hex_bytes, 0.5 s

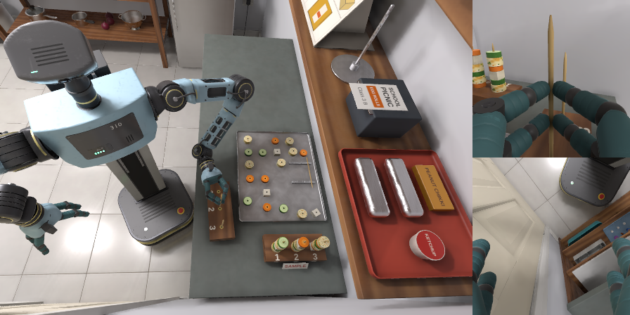R -444 754 164, 0 100 0, 59 0 81, 112, tips 19 -66 131, 19 66 131, -19 66 131, -19 -66 131. L 14 896 311, 37 0 -93, -93 0 -37, 1, tips 19 8 131, 19 -9 131, -19 -8 131, -19 9 131. Base. Camera 1027, 7 87 48, 100 -8 0

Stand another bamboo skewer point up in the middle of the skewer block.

80080080080080080000080080080080080080080080080080080080078980D810800800800FFF800800800800800800800800800800800800800800800
